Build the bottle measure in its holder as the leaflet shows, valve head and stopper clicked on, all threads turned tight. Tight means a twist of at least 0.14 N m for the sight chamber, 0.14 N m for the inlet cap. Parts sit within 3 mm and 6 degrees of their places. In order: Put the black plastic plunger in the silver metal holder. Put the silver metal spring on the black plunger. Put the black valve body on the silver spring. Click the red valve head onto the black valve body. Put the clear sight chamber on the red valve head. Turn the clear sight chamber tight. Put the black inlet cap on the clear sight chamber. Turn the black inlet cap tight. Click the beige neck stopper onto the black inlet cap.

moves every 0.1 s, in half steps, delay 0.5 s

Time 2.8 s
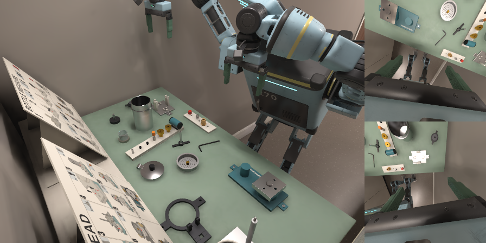C537 R475582514499600500427499568110e523553568 L548600428499600500426499567110e614568395

hold
R500496500 L500496500e496504497
R501484502e486500507 L501484502e487508493
R503468501e480494513 L501468502e483502493
R501456502498500501500e482480509 L501456502498500501500e485490497
R501446502e487468502 L501446502e486482503
R501448502e491466500 L500448500e489476505
R500452500e496464500 L500452500e494472505
R500458500e496464502 L500458500e496470504
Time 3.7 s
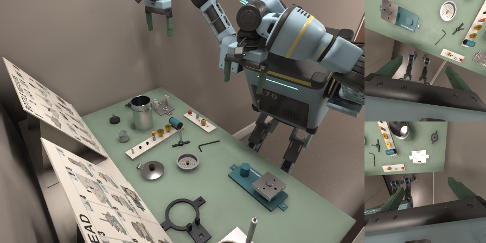C537 R475579514499600500427500568110e522553569 L548597428499600500426499567110e612569394

R501458502e497462504 L500456500e498468505
R501458502e499460503 L501458502e498468505
R500460500e499460503 L500458500e501466506
R499462498e497460504 L500462500e501466506
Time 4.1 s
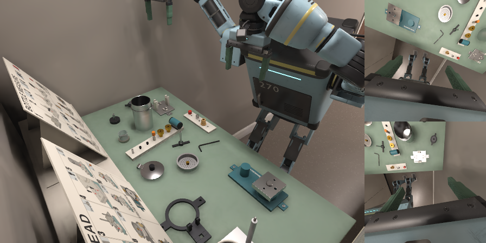C537 R475568514499600499426500568110e519547570 L548585428499600500426499567110e609565395

R499466498e497460504 L499466498e503466505
R496474497e496462504 L497476499e506468504
R496488496502500499500e492478502 L496490497502500499500e505482502
R496502496 L498502496
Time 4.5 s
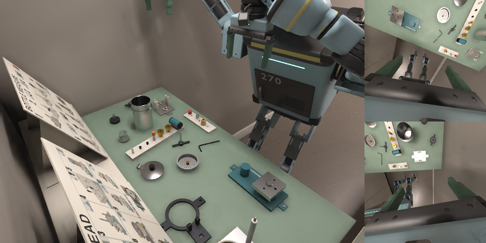C537 R476558515499600499426500568110e519538570 L548576428499600499426499567110e609558396

L498506496
hold
R504494503
hold
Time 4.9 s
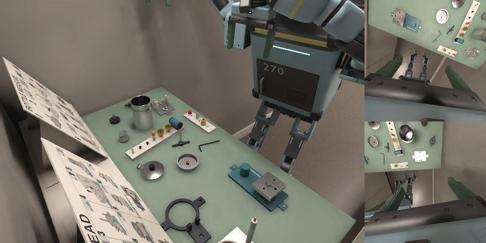C537 R475551514499600499427500568110e518530571 L548569428499600500426499568110e609551397

B500500504
B499502516
B498504533
B497505548
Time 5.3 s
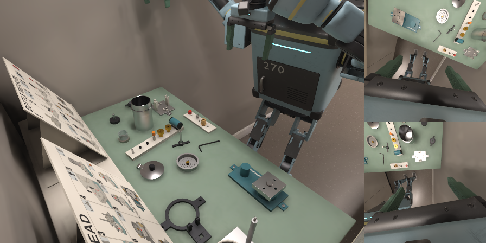C537 R475552514499600500426500568110e517529570 L547570427499600500426499567110e609551397

B496506558
B495507565
B495507566
B496507562
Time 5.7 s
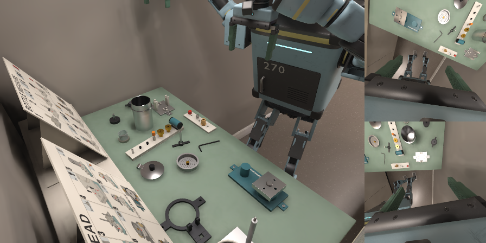C537 R475552509499600500424500565110e516529568 L550570425500600500424500565110e612550397

B497506554
B497504541
B498502524
hold
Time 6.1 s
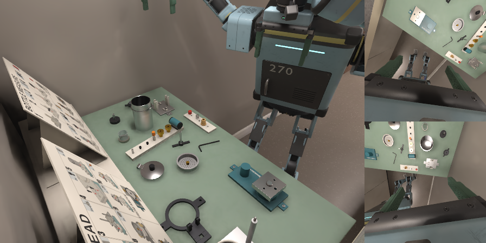C537 R480552481499600500414500551110e510529549 L569570412499600500413499550110e633550396

hold
hold
hold
hold
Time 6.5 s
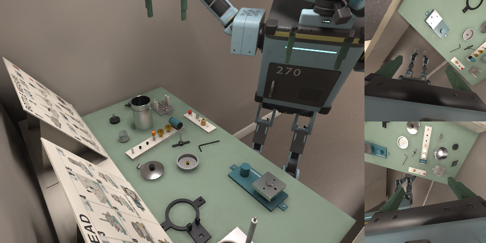C537 R488552459499600500407499537110e507529529 L587570405499600500407499537110e654550399

hold
hold
hold
R503526492500498500460
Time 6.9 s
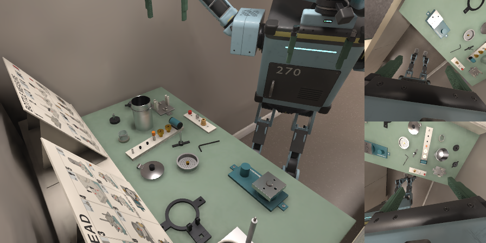C537 R488552459499600500407500537110e507529527 L587570405499600500407499536110e656550399

R505556484500494500460
R504576478500490500460
R505588475500486500460
R506598472500482500460
R508602471500478500470
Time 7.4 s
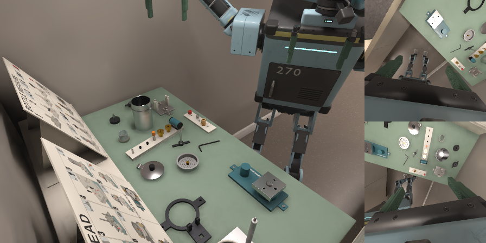C537 R488552459499600499407500536110e507529527 L587570405499600500407499536110e656550399

R509602469500476500500
R510600470499474498500
R508602471499474498500
R506602472500476500500
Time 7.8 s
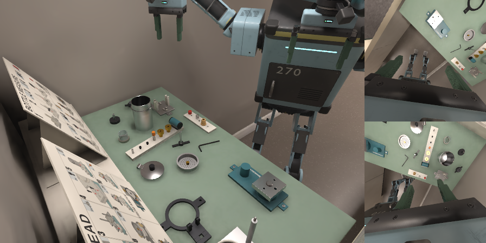C537 R489570454499600500404499528053e502534528 L587570405499600500407499536110e656550399

R508602471500476500500
R507602470498474501500
R507602470498474501500
R508600471500476500500
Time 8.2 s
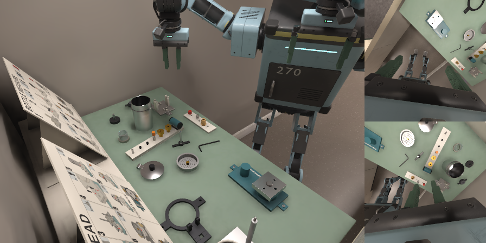C537 R491593447500600500400500510030e497542525 L587570405499600500407499536110e656550399

R508598471500476500500
R506590472497476499500
R503572480497480499500
R502554486500484500500
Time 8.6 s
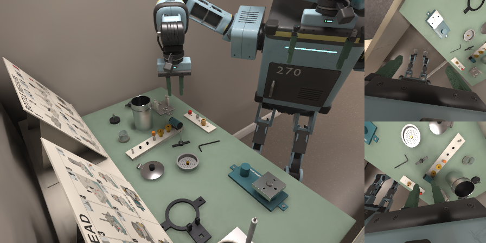C537 R493616441499600500400499490030e493547518 L587570405499600500407499536110e656550399

R503542487500488500500
R504538489498494501500
R501524493498498501500
hold
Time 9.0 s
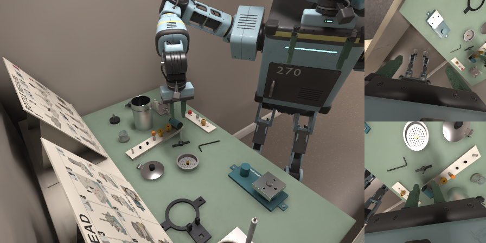C537 R494637435500600500404500472030e491553508 L587570405499600500407499536110e656550399

hold
hold
hold
R504504500500498500500
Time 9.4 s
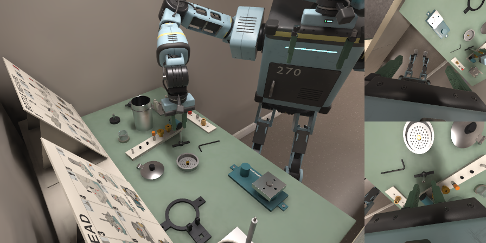C537 R495646432500600500406500465030e490556502 L587570405499600500407499536110e656550399

R508510498
R506512499
R504514500
R503528501
R500538500
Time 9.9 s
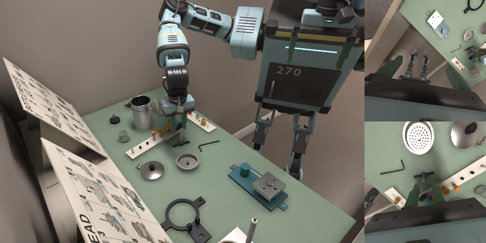C537 R495646432500600500406500465030e490556501 L587570405499600500407499536110e656550399

R498532501
R500520500
R500512500500500500500
R500508500
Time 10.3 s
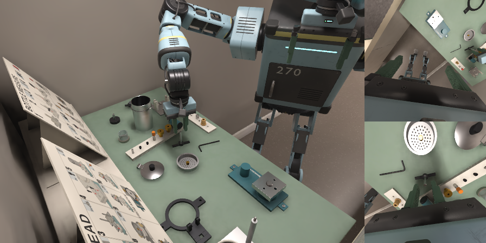C537 R496649432500600500407500464030e490557500 L587570405499600500407499536110e656550399

hold
hold
R500500500500500500470
hold
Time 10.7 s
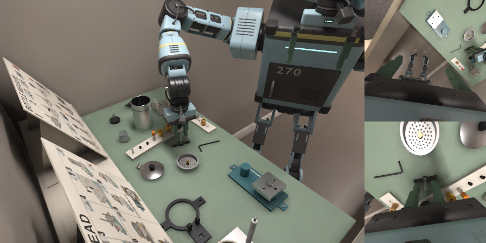C537 R496655432500600500407500464030e490559497 L587570405499600500407499536110e656550399

hold
hold
hold
hold
hold
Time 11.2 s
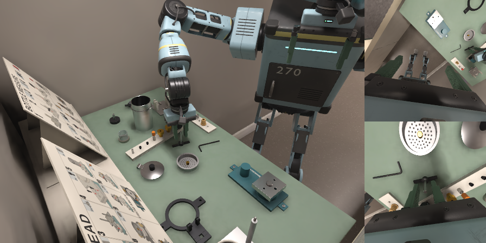C537 R496656432500600500407500464029e490560497 L587570405499600500407499536110e656550399

hold
R500474500
R500446500
R498428510500504500500
R493428526502510499500
R481440555502522499500
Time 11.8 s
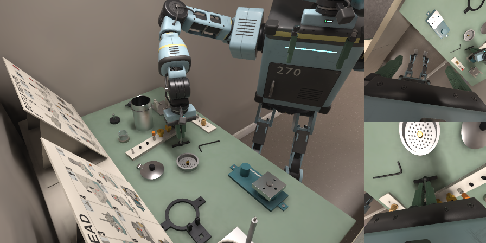C537 R496656432500600500407500464007e490560497 L587570405499600500407499536110e656550399

R469456581500536500500
R467474591500548500500
R471486589502552499500
R478492567503542501500e493566580
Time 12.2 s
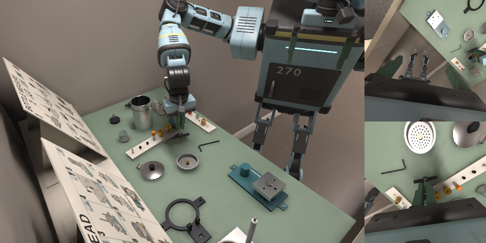C537 R496644434500600500406500467007e490556502 L587570405499600500407499536110e656550399

R486498543503528501500e497554551
R489500530503520501500e498548532
R490498525502516499500e499550530
R493498522500514500500e502534521
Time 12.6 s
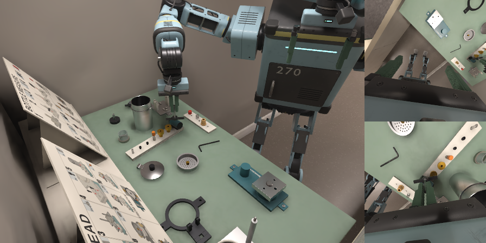C537 R489635451500600499400500495007e488559523 L587570405499600500407499536110e656550399

R494498523501514502500e505504520
R492498524501514502500e510474520
R490498525500516500500e514458518
R484496544500528500500e527428531
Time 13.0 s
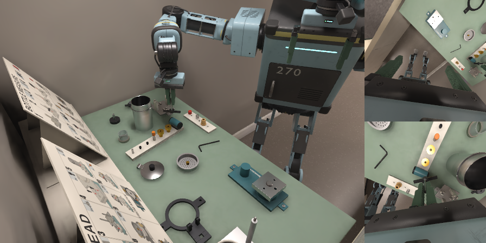C537 R486634460500600500401500517007e487572537 L587570405499600500407499536110e656550399

R473490574500546500500
R467490595500558500500
R466496600500560500500
R465510594500552500500
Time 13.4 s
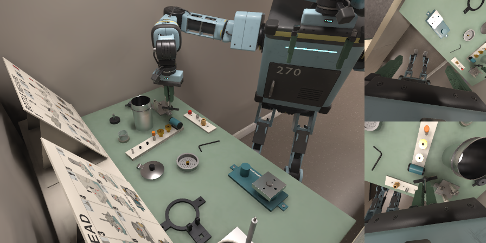C537 R484634466500600500404500528007e489574541 L587570405499600500407499536110e656550399

R468524583502542499500
R479538560502526499500
R491552531500512500500
R496552511501504502500
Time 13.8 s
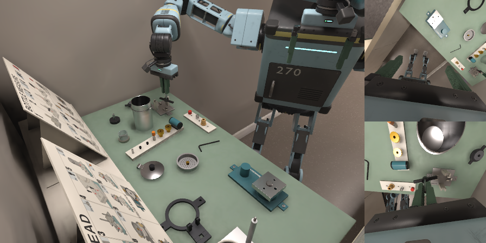C537 R478633482500600500420500560007e498555551 L587570405499600500407499536110e656550399

R498538501
R502522499
hold
hold
